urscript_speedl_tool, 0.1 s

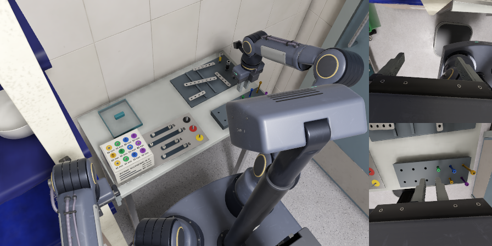R 262 954 787, 0 100 0, 84 0 54, 20. L -194 820 252, 0 100 0, 86 0 52, 110. Base. Camera 1944, 3 84 54, 100 -4 0

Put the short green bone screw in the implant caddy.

speedl(in_tool([0.006, 0.045, 0.043, 0.00, 0.00, 0.00]), a=5) # right
rq_move(209) # right
speedl(in_tool([0.000, 0.000, 0.000, 0.00, 0.00, 0.00]), a=5) # left
rq_move(0) # left
set_base([0.000, 0.000, 0.00])
